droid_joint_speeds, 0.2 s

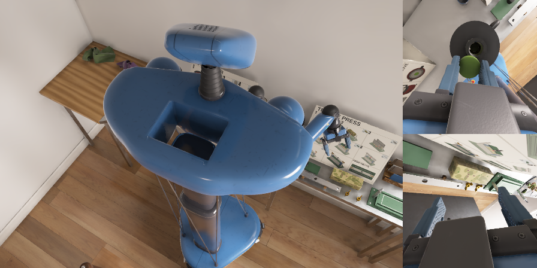R joints 22 13 94 -32 -105 -67, 432 -485 180, -21 -47 -86, 61 -75 26, 94. L joints -44 12 116 6 -110 -14, 393 -115 271, 16 -28 -95, -87 -49 0, 35. Torso joints 800. Base. Camera -506 -278 1549, 45 28 -85, 44 -89 -6

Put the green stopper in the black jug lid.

[-0.01, 0.00, 0.01, 0.00, -0.01, 0.00, 0.00, -0.14, 0.18, -0.34, 0.02, 0.16, -0.03, 1.00, 0.000, 0.000, 0.000, 0.00]
